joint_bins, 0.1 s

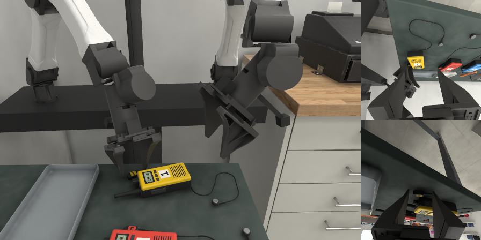R joints 44 33 102 16 100 16, 405 6 14, 46 21 -86, -42 91 0, 52. L joints 5 23 96 49 50 -68, 448 189 108, 10 -65 -75, 98 20 -4, 75. Camera 885 62 393, -88 10 -46, 10 99 2

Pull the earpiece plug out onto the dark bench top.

128 128 128 128 128 128 161 128 128 128 128 128 128 254
